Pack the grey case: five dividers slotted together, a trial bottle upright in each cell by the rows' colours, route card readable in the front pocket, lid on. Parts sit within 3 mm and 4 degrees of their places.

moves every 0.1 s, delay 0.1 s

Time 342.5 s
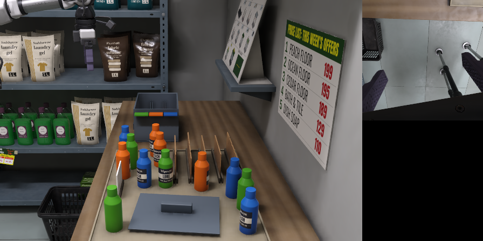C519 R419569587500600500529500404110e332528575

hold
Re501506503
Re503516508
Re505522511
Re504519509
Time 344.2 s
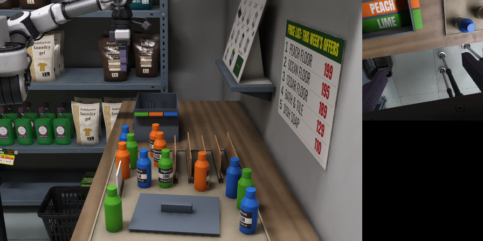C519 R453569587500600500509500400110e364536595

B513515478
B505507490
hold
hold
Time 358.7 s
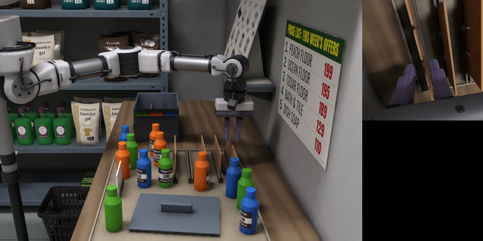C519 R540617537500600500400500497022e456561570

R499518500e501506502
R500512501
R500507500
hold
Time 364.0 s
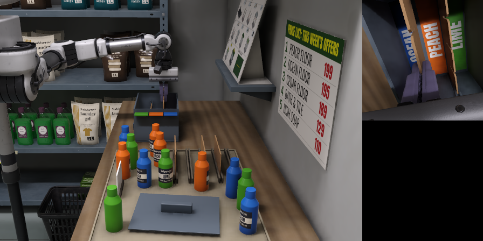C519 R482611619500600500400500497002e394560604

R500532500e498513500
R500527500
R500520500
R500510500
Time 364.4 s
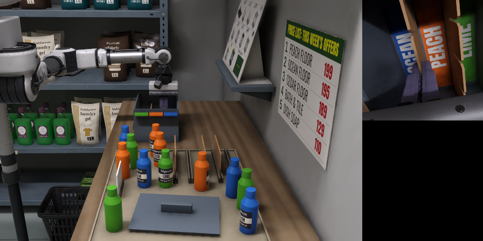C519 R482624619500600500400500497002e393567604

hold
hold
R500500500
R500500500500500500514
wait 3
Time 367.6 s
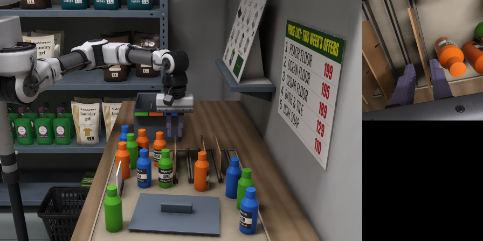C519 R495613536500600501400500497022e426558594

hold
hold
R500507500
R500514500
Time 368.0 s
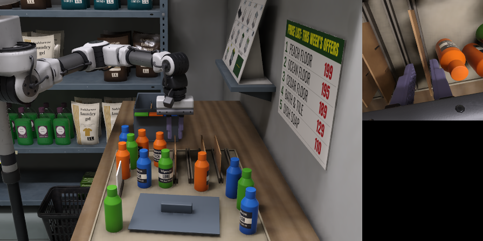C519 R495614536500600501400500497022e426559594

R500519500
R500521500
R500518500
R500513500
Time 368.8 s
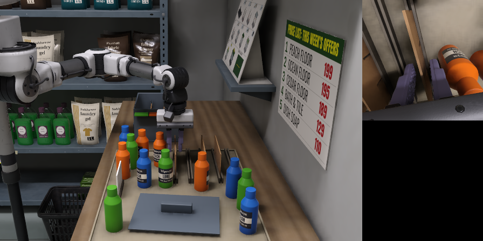C519 R495625536500600499400500497022e426566594

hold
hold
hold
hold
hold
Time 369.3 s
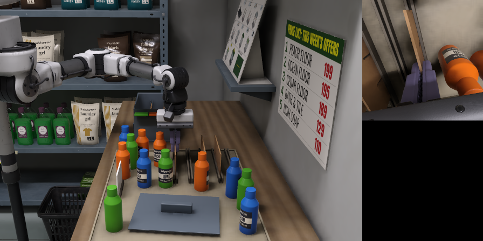C519 R495625536500600499400500497002e426566594

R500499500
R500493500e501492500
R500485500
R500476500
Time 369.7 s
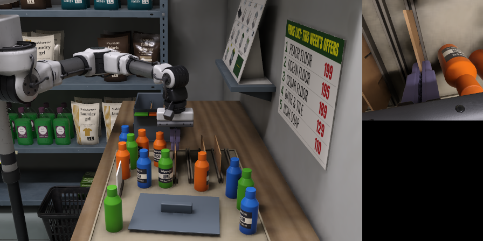C519 R495622536500600500400500497002e426564594

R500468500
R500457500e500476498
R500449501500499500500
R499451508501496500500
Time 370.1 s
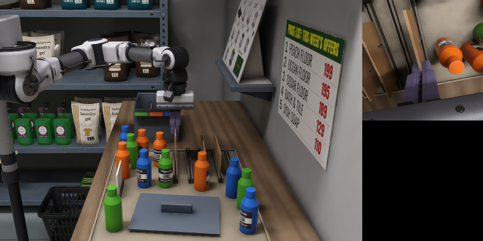C519 R495607536500600500400500497002e426557594

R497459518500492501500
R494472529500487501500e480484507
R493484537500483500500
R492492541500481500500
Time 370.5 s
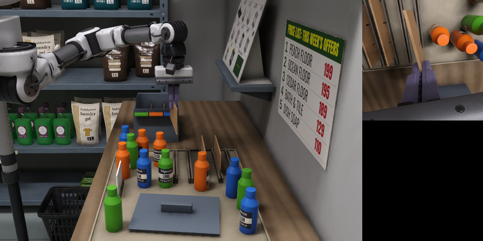C519 R493591545500600500402500482002e422548595

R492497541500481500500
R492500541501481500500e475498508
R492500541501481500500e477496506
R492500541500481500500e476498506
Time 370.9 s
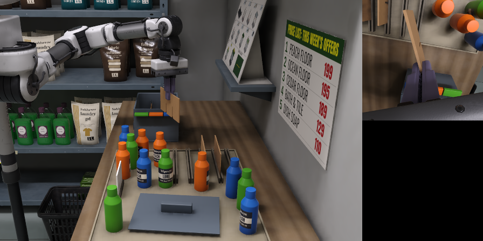C519 R489589563500600500411500454002e410548599

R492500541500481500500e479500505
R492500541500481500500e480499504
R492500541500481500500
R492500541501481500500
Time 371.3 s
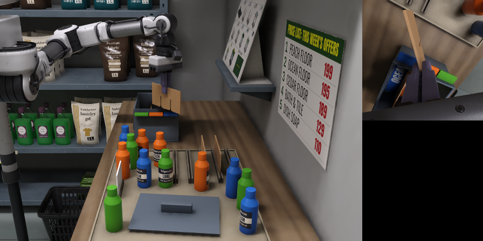C519 R486589581500600500428500431002e400547602

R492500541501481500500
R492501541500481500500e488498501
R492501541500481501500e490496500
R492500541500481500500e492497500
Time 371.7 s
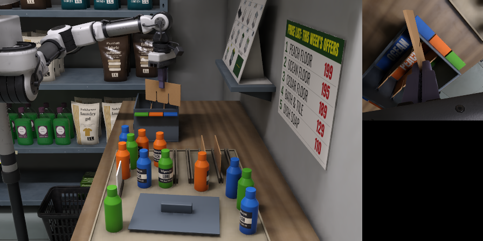C519 R482590599500600500451500413002e394548602

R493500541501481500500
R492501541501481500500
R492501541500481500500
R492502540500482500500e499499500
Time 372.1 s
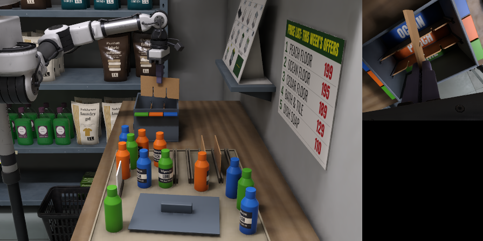C519 R478590617500600500478500402002e391547603

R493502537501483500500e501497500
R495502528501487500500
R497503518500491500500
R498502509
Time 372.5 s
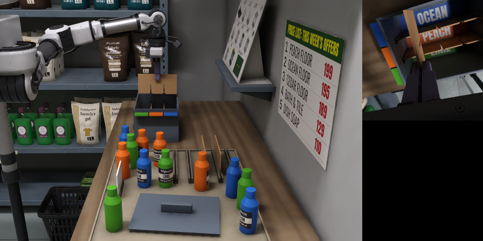C519 R476591631500600500501500400002e392547603

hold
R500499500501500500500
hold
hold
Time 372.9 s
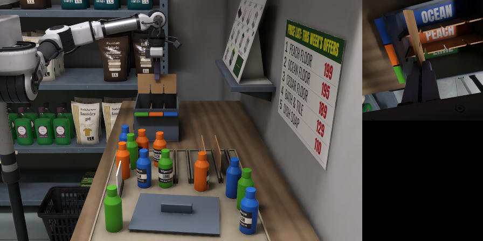C519 R475591633500600501503501400002e392548603

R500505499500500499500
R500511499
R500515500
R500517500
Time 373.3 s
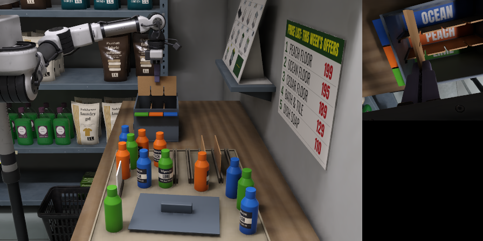C519 R475594633501600501503501400002e391549603

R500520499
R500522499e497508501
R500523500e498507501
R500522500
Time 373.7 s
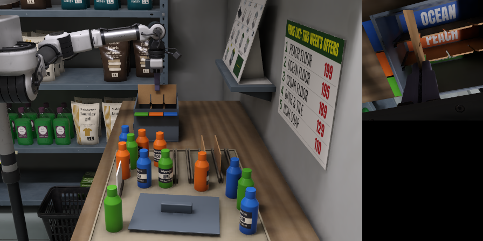C519 R475603632500600501503501400002e390553604

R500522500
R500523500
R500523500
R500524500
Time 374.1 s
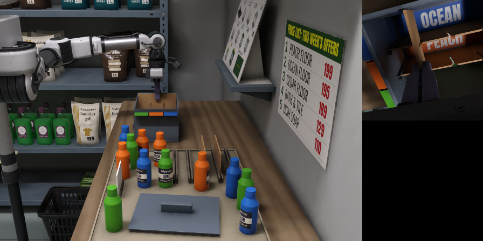C519 R475612632501600501503501400002e390558604

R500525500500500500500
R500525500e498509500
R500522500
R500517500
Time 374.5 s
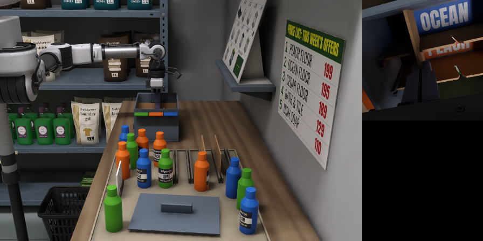C519 R475622632501600501503501400002e389563604

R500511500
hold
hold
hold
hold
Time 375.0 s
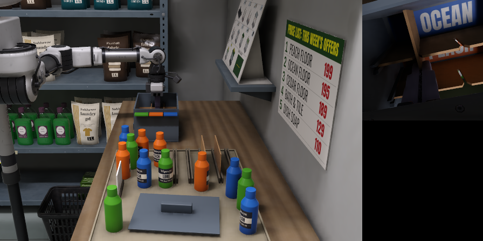C519 R475625633501600501503501400002e389565604

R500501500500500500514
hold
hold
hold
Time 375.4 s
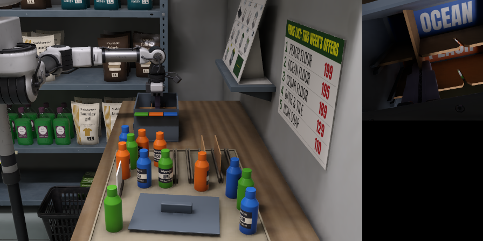C519 R475625632501600501503501400002e389565604

hold
hold
R500495500
R500489500
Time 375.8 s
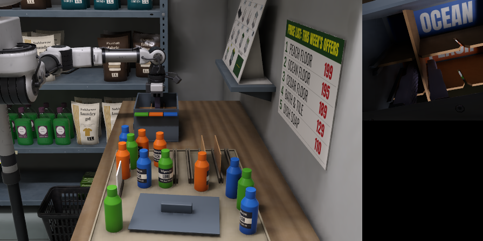C519 R475626632501600501503501400016e389565604

R501479498
R502468496500502500500
R505463487500506500506e502480499
R510466475500512500500e507480499
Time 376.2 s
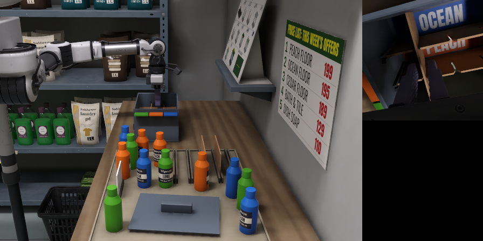C519 R476615631501600501501501400016e389561604

R515474465500516500500e508484498
R517484462500518501500
R517490461499518501500
R517494461499518500500
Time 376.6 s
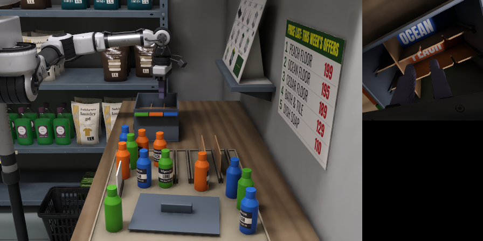C519 R483605616500600501477501403022e393554604

R516497461500519500500e514498498
R517499461500519500500e517497497
R517500461499518500500e518499497
R517501461499518500500e519502497
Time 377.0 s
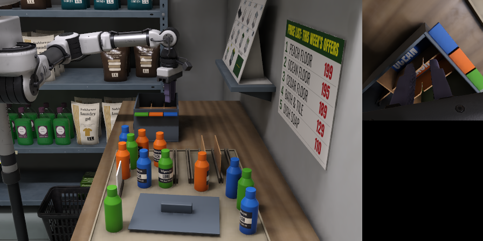C519 R490603599500600501451501413022e399554603

R516501461500518500500e520502496
R516501461500518500500e523500494
R517500461500518500500e524500493
R517500461500518500500e526500492
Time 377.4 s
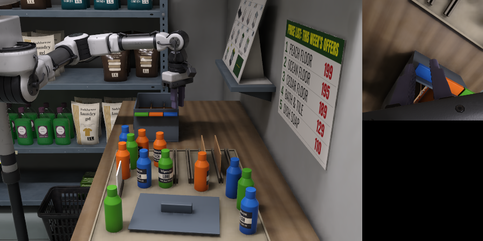C519 R497604582500600500429500430022e408554601

R517502461500519500500e526500491
R517503461500519500500
R517503461500518500500
R516503461499518500500
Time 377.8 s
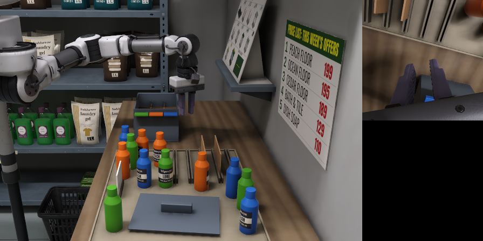C519 R505605565500600501412500453022e420554597

R516505461499518500500e527501486
R517506461500518500500
R517508462500518500500
R516512463500517500500
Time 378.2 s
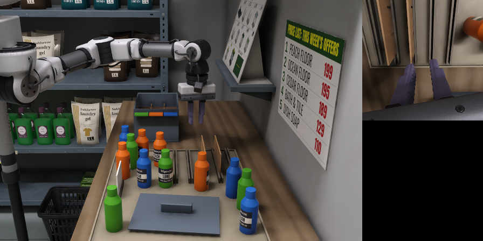C519 R512607548500600500402500479022e432555591

R513515471500514499500
R508516481500509499500e511505492
R504512491500504500500
R501505497
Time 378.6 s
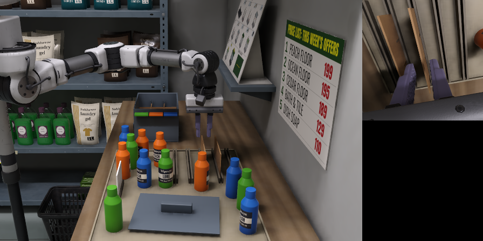C519 R517613537500600501400500497022e441559585

hold
hold
R500506501
R500514500499500499500
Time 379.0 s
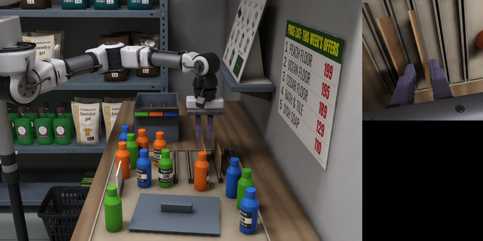C519 R517614536500600501400500497022e441559584

R500520500
R500521500
R500517500
R500512500
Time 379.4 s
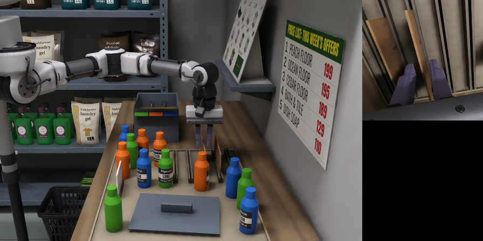C519 R517622536501600500400501497022e441564585

R500506500
hold
hold
R500500500500500500478
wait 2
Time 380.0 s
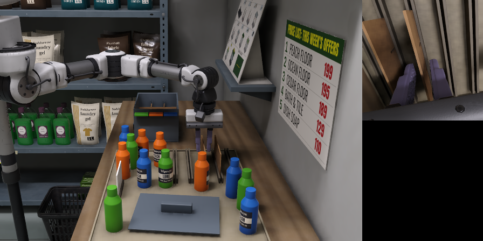C519 R517624536501600500400501497022e441565585

hold
hold
hold
R500496500
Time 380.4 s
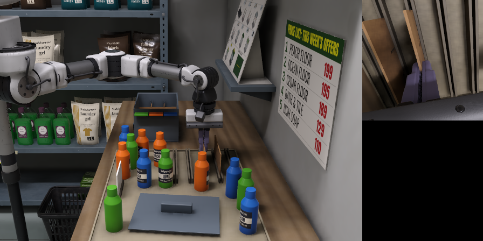C519 R517625536501600500400501497002e441565585

R500489500
R500480500e501486499
R500472500
R500462500
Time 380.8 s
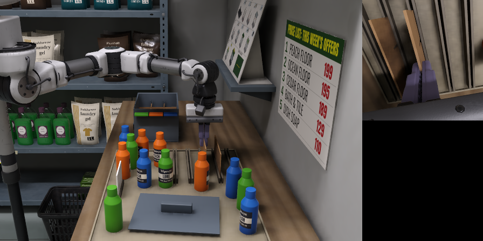C519 R517618536501600500400501497002e441563585

R500453500
R498450504500498500500e498472498
R494454511500494501500
R490465520500489501500
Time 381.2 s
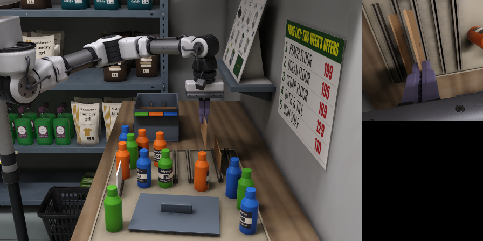C519 R517598538501600500400501494002e441553584

R486479529500485500500
R484489534500482500500
R483494535500481500500e472493516
R483498535500481501500
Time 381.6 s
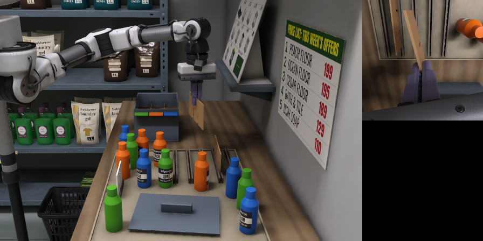C519 R510590550501600500404501471002e432548589

R483500535500481501500
R483501535500481500500
R483500536500481500500e472499512
R482500535500481501500e473497510
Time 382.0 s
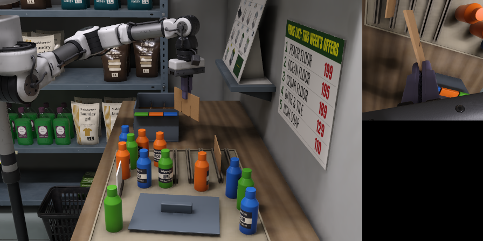C519 R503589566501600500417500445002e421547595

R482500535501481501500e476497508
R483500535501481500500e475500508
R483500536500481500500e476500507
R483500535500481500500e476500506
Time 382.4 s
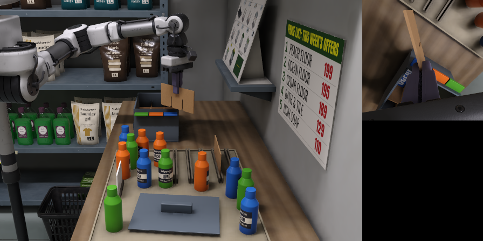C519 R495589581500600500436501423002e409546599

R483501535500481500500e478500505
R483501535500481501500e479500504
R482501535500481501500e481499503
R483500535501481500500e481498502
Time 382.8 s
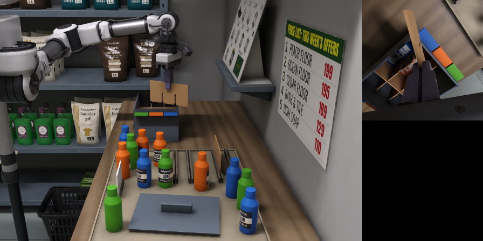C519 R487590596500600500461500408002e400547601

R483500535501481500500e482499502
R483501535500481500500e484500502
R483502534500482500500e487502502
R486502529500485500500e489501501
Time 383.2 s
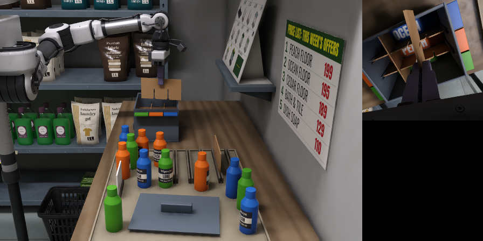C519 R480590612500600500489500401002e392546602

R490502520500489500500
R495502511501494500500
R498502505
hold
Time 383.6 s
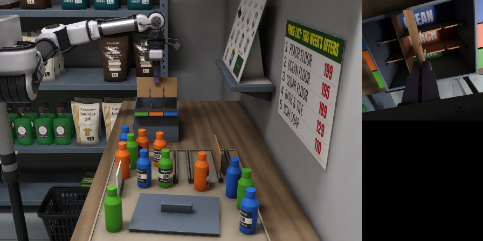C519 R476591619500600501503501400002e389547603

hold
hold
R500505499499500500500
R500510498
R500514499
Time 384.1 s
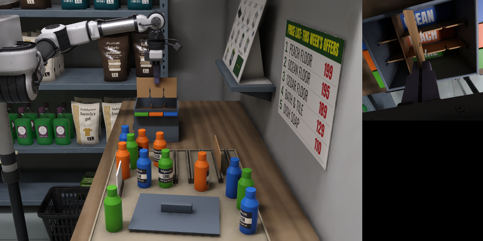C519 R476592619500600500503500400002e388547603

R500516500
R500520500
R500523500e496509501
R500523500e498508501
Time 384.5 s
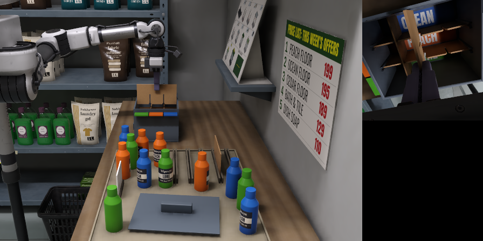C519 R476599619500600500503500400002e388552604

R500521500e497510501
R500522500e497511501
R500523500e498511501
R500524500e499512501
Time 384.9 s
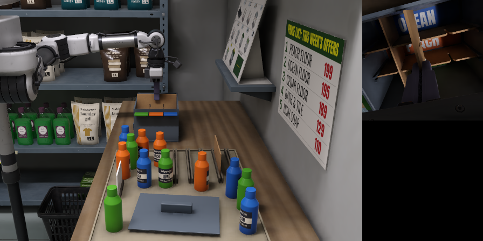C519 R476609619500600500503500400002e387556604

R500525500500499500500e500512501
R500524499
R499524499500500500500
R499522500
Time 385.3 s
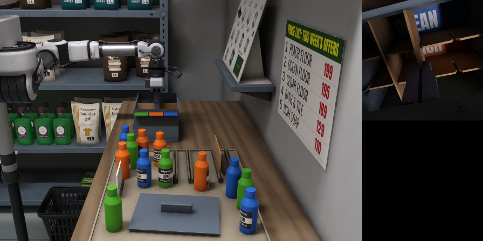C519 R476618619500600500504500400002e387560604

R500518500
R500511500
hold
hold
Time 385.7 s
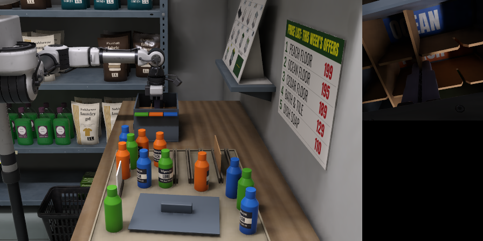C519 R476625619501600500503500400002e387564605

hold
R500501500500500500514
hold
hold
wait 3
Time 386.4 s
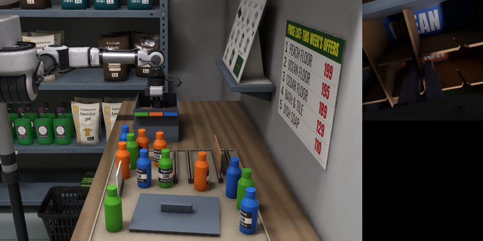C519 R476625619501600500503500400015e387565605

R500496500
R500489500
R500479499500501500500e502488500
R502467497500502500500e501480499
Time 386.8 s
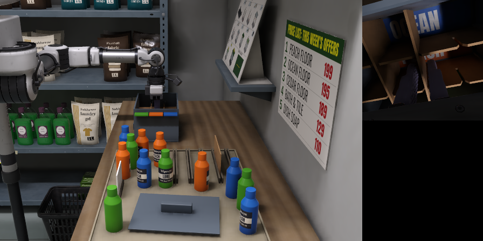C519 R476623619501600500503500400016e386564605

R507463489500506500506
R514466478500512500500
R519474470500516501500
R521483467500518501500e521489497
